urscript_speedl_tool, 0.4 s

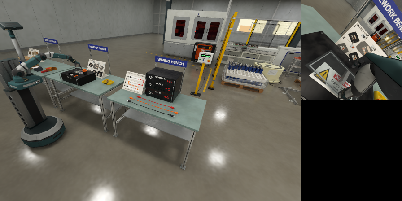R -1197 803 2217, 5 100 -4, 49 1 87, 54, tips 15 -1 124, 15 94 126, 6 44 74. Base. Camera 1804, 3 53 85, 100 -6 0

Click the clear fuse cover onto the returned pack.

speedl(in_tool([-0.006, 0.022, 0.022, 0.00, 0.00, 0.00]), a=5)
rq_move(111)
set_thumb([0.000, 0.000, 0.000])
set_index([0.000, 0.000, 0.000])
set_middle([0.000, 0.000, 0.000])
set_base([0.000, 0.000, 0.000])
